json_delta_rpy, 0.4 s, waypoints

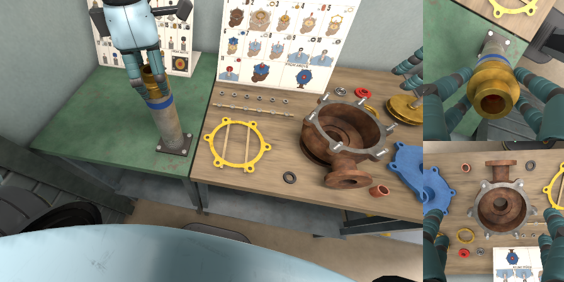R 402 -300 1120, 0 0 -100, 0 100 0, 112, tips 19 -66 131, 19 66 131, -19 66 131, -19 -66 131. L 371 186 1064, 0 0 -100, -89 -46 0, 45, tips 19 30 132, 19 -31 132, -19 -31 132, -19 31 132. Base. Camera 120 14 1288, 52 11 -85, 21 -98 0

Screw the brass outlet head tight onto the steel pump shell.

{"right": {"position": {"x": 0.2, "y": 0.8, "z": 0.2}, "rotation": {"roll": 0.0, "pitch": -0.1, "yaw": 0.0}, "index": {"index_x": 0.0, "index_y": -0.1, "index_z": 0.0}}, "left": {"position": {"x": 0.4, "y": 0.5, "z": 0.1}, "rotation": {"roll": -0.1, "pitch": 0.0, "yaw": -23.6}, "grip": 0.26, "thumb": {"thumb_x": 0.0, "thumb_y": -14.6, "thumb_z": -4.5}, "index": {"index_x": 0.0, "index_y": 23.0, "index_z": -6.4}, "middle": {"middle_x": 0.0, "middle_y": 22.0, "middle_z": -6.4}, "ring": {"ring_x": 0.0, "ring_y": -20.9, "ring_z": -6.4}}}
